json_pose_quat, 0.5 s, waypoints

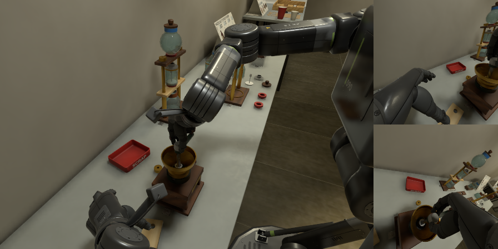R 458 50 209, 0 1 -100, 59 -81 0, 21, tips 14 27 124, 23 63 125, 6 63 125, -10 42 56, -22 41 51. L 518 253 162, -5 -56 -83, -92 34 -17, 96, tips 15 12 123, 21 -106 124, 4 -106 125, -13 -107 122, -28 -104 102. Base. Camera 311 547 650, 20 -79 -58, -96 -26 2
{"right": {"position": [0.458, 0.050, 0.209], "rotation": [0.002, -0.950, -0.311, -0.003], "gripper": 0.021, "thumb": [0.014, 0.027, 0.124], "index": [0.023, 0.063, 0.125], "middle": [0.006, 0.063, 0.125], "ring": [-0.010, 0.042, 0.056], "little": [-0.022, 0.041, 0.051]}, "left": {"position": [0.518, 0.253, 0.162], "rotation": [0.185, 0.525, -0.798, 0.230], "gripper": 0.096, "thumb": [0.015, 0.012, 0.123], "index": [0.021, -0.106, 0.124], "middle": [0.004, -0.106, 0.125], "ring": [-0.013, -0.107, 0.122], "little": [-0.028, -0.104, 0.102]}, "base": [0.000, 0.000, 0.000]}

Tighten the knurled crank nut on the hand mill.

{"right": {"position": [0.458, 0.050, 0.210], "rotation": [-0.001, -0.979, -0.205, 0.001], "gripper": 0.027, "thumb": [0.014, 0.025, 0.124], "index": [0.023, 0.067, 0.125], "middle": [0.006, 0.067, 0.126], "ring": [-0.010, 0.041, 0.056], "little": [-0.021, 0.041, 0.051]}, "left": {"position": [0.519, 0.253, 0.162], "rotation": [0.184, 0.525, -0.798, 0.230]}}
